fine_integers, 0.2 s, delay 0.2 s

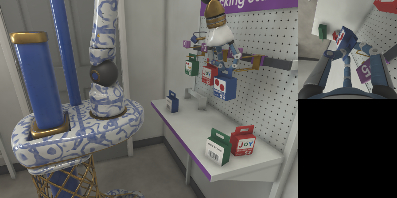R 433 -251 317, 32 -4 -95, 94 -14 32, 20, tips 0 -1 144, 23 12 147, -23 13 146. Base. Camera -79 -716 461, 39 84 -38, 90 -43 -2
43298,-25147,31730,21791,18842,3144,2025,0,-146,14405,2325,1231,14694,-2300,1339,14643,0,0,0

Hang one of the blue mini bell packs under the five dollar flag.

43763,-25124,31823,21910,18910,2991,1687,0,434,14059,2132,644,14522,-2116,765,14478,-3,-1,-1
